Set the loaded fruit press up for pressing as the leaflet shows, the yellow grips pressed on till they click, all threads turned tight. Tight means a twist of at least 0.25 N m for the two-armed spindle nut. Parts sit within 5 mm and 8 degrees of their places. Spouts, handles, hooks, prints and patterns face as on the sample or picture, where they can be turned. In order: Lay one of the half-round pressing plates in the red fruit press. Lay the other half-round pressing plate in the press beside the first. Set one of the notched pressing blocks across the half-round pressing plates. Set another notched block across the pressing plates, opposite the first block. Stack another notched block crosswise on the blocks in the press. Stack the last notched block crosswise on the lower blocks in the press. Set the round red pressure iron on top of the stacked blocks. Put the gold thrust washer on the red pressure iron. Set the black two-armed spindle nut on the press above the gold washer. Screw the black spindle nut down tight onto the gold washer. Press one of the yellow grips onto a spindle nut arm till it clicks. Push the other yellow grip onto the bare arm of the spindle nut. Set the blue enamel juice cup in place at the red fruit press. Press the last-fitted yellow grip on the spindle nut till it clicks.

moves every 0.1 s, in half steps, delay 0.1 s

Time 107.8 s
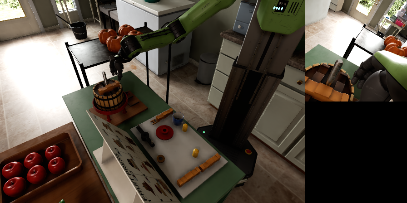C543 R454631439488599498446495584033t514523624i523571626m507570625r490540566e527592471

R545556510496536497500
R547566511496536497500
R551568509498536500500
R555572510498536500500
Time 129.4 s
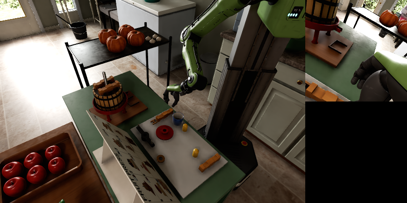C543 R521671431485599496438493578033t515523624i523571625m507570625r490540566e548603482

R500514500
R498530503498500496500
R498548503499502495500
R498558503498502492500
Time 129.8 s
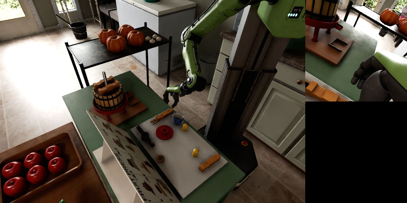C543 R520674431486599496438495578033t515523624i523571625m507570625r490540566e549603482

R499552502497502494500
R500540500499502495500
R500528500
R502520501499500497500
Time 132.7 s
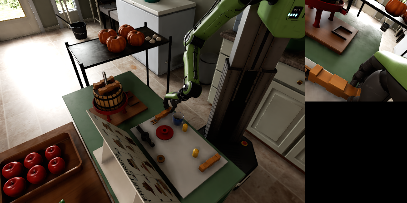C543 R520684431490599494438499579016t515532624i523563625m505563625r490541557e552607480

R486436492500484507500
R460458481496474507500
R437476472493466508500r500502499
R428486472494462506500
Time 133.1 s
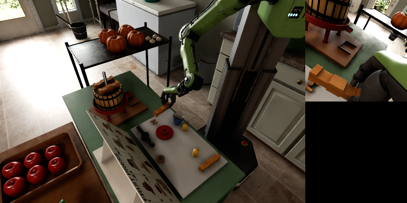C543 R515673429486599491427496569016t515532624i523563625m505563625r490542556e546601483

R425484470496462507500
R424480471497462510500
R425474470497462510500
R425470470499462509500
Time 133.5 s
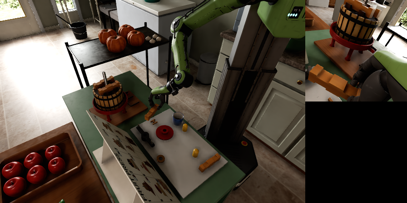C543 R499670422484598484412493546016t515532624i523563625m505563625r490544555e535591483

R425466470501462510500
R423464469503462511500
R424462467505464512500
R426460468506464510500t501524491m500487495
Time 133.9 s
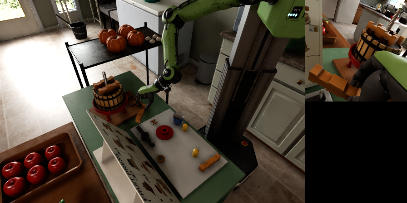C543 R484663415482597481403486521016t515532624i523563625m505563625r490544555e524579480

R424458467506464510500
R424458467508464510500
R422458468509462508500
R417456467510462506500
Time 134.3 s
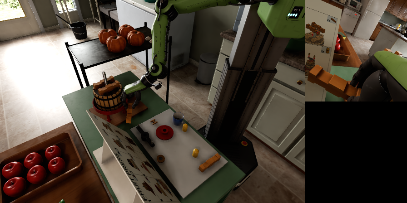C543 R468655409481596481402479494016t515532624i523563625m506563625r490544555e515566473

R413458474509464505500
R412460483510468503500
R412460495509470501500
R418460505508474498500
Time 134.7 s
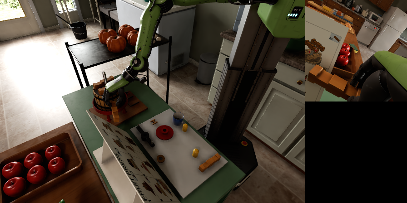C543 R450647404483597484408478468016t515532624i523563625m506563625r490544555e508553464

R424460518506478497500
R432460529506480494500
R437458540506482494500
R443456550504484493500
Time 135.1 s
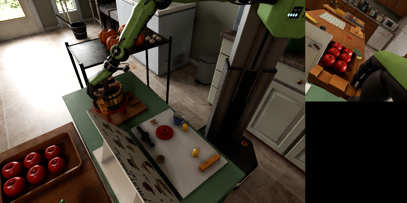C543 R434639409488598486414483452016t515532624i523563625m506563625r490544555e507548459

R451454559504484493500
R459452569502486492500
R470452578502488492500
R481454584501488491500
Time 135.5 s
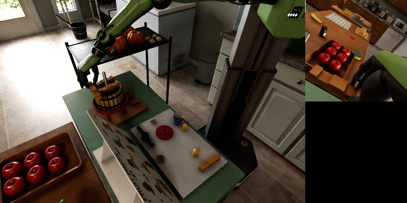C543 R425629422495599488419489443016t515532624i523563625m506563625r490544555e507548459

R495464583501488491500
R508482572499490490500
R516506547500494493500
R519526518500498496500
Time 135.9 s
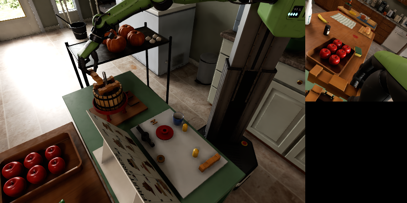C543 R425623438502599487423494437016t515532624i523563625m506563625r490544555e508551462

R516534500
R511528497t501523492m500487494
R506518497
hold
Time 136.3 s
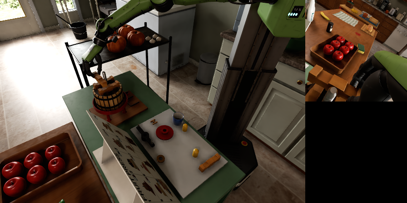C543 R427629439503599488423495437016t515532624i523563625m506563625r490544555e509553464

hold
hold
hold
R501498498498504499500
R501498498498508496500
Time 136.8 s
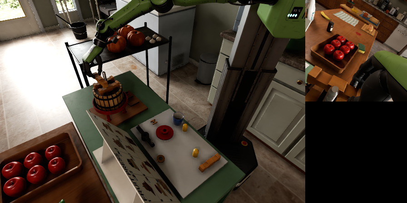C543 R428630438503599488423495437016t515531624i523562625m507563625r490544555e509553464

R501498498498506496500
hold
hold
hold
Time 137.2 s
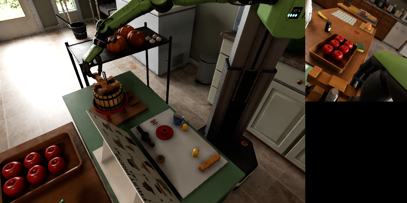C543 R428630438505599486420495440016t515531624i523562625m507563625r490544555e509553464

hold
R502500501
R502502501
R503504499
R501504498
R500506500e500508500
R500508500e498510499
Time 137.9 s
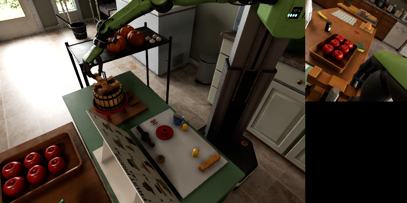C543 R428631438505599486420495440016t515531624i523562625m507563625r490544555e509554464

R500508500e498510499
R500506500e500508500
R500508500t503524491e500510500
R500510500e500510500
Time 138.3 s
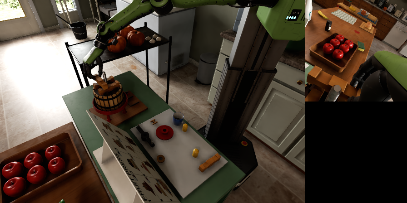C543 R428632438505599486420495440016t515531624i523562625m507563625r490544555e509556464

R500510500e500510500
R500508500e500508500
R500508500e500508500
R503506499
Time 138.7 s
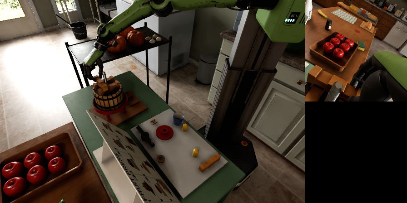C543 R428635438505599486420495440016t515531624i523563625m507563625r490544555e509558464

R503506499
R502506501e500506500
R500506500
hold
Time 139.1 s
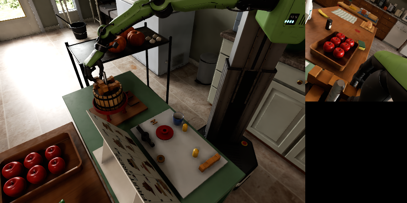C543 R428636438505599486420495440016t515531624i523563625m507563625r490544555e509559464

hold
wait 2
Rt501512496i499494498m499493497
Rt500499500i500499500m500499500
Rt500499500i500502500m500502500
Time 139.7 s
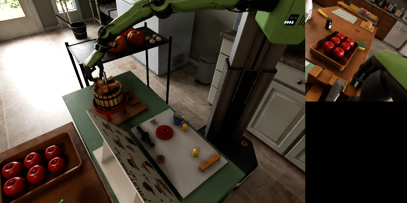C543 R428636438505599486420495440017t515531624i523563625m507563625r490544555e509560464

Rt500498500i500503500m500503500
Rt500497500i500504500m500504500
Rt500493500i500506500m500506500r500499502
Rt500495500i500504500r500497506
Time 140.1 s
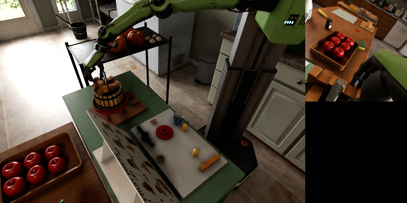C543 R428636438505599486420495440023t515528624i523566625m507566625r490544555e509560464

Rr500497506
Ri501501500r500498507
Rr500499505
R499494502
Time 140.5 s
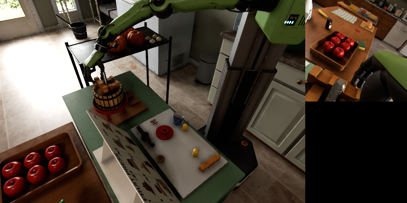C543 R428636438505599486420495440032t515523624i523570625m507571625r490540562e509560464

R498480503499496497500r500500502
R490470497503494499500
R481466482506496506500
R473476459512496514500
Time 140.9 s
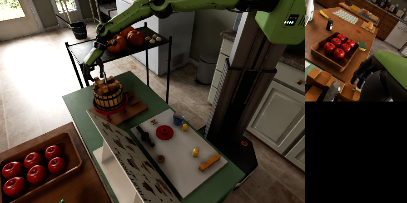C543 R427633438506599487422496438032t515523624i524570625m507571625r490540566e508559463

R473490435517498522500
R480506419519498527500
R490512415519496527500
R503520416519492527500
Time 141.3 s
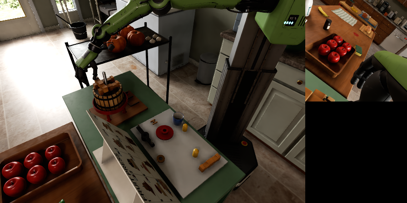C543 R421631427492600497424492436032t515523624i524570625m507571625r490540566e506553456

R519524416517490526500
R538534423517488522500
R558542432517484515500
R574550453514480504500
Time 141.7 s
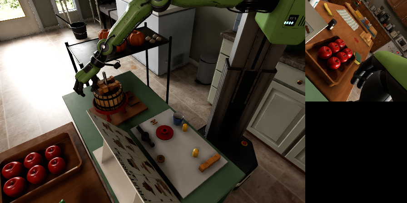C543 R424636410474596509430488430032t515523624i524570625m507571625r490540566e505548448

R580554478508478491500
R578552502503478479500
R571548517498478471500
R567542523493478468500
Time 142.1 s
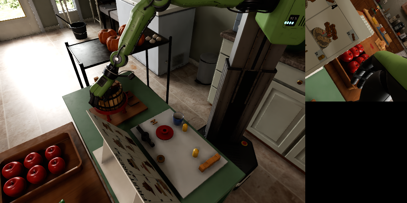C543 R440647404477596512441496419032t515523624i524570625m507571625r490540566e505548449

R565538527490478469500
R564534529490478469500
R565530531488480470500
R569528533487480471500
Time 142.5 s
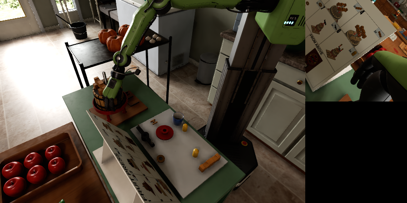C543 R454655410497600505455503411032t515523624i524570625m507571625r490540566e507554458

R573528538486478473500
R578526541486478473500
R584528547487476474500
R584528550490476478500
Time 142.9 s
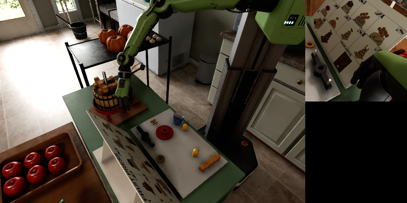C543 R470661417517599496469501405032t515523624i524570625m507571625r490540566e510561467

R586528555493478480500
R582528558497480485500
R578528560503480488500
R568524554505484491500
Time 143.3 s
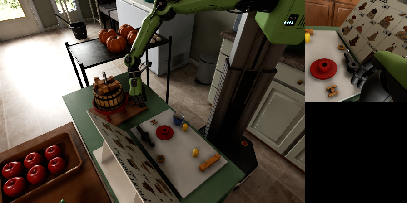C543 R488667428531595495485499401032t515523624i524570625m507571625r490540566e513566475

R554518543506488494500
R535510528504492498500
R515502514
hold
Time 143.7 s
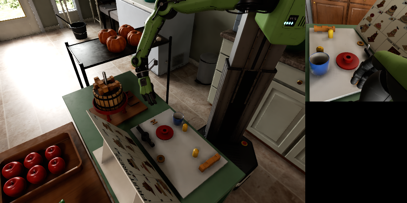C543 R499671437535594500494503400032t515523624i524570625m507571625r490540566e515566479

hold
hold
B500500503
B500500511
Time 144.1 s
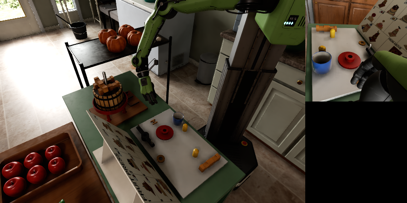C543 R500671438535593501495503400032t515523624i524570625m507571625r490540566e515566479

B500500523
R502500497 B500500535
B500500546
R502498497 B500500556
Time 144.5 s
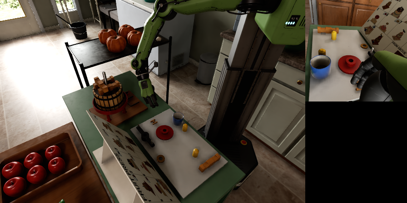C543 R501671430535594503500503400032t515523624i524570625m507571625r490540566e513566472

B500500565
R501498498 B500500572
B500500577
R501500499 B500500580
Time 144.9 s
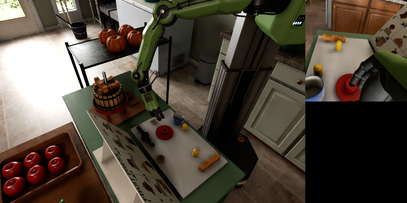C543 R508671406534594509518503402032t515523624i524570625m507571625r490540566e512565450

R501500499 B500500582
B500500582
B500500580
B500500575
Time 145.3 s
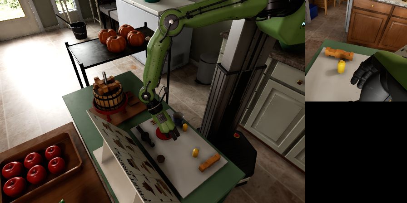C543 R523671378531594517540503409032t515523624i524570625m507571625r490540566e517565421

B500500569
B500500563
B500500553
B500500542
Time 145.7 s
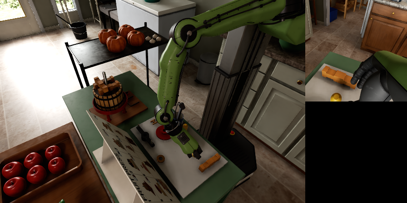C543 R541671356527594523558503419032t515523624i524570625m507571625r490540566e526565398

R499500503 B500500531
B500500519
hold
R497500503
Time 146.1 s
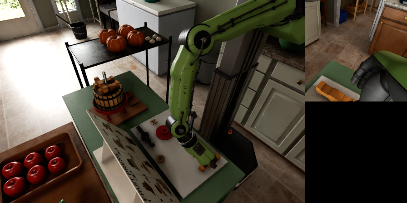C543 R551671348524594525566503425032t515523624i524570625m507571625r490540566e532565387

hold
R500500500
hold
hold
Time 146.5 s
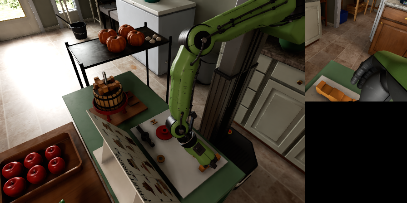C543 R550671348524594525566503425032t515523624i524570625m507571625r490540566e532565388

hold
hold
R502504499499500502500
R504508501499502504500
R506518500496504509500
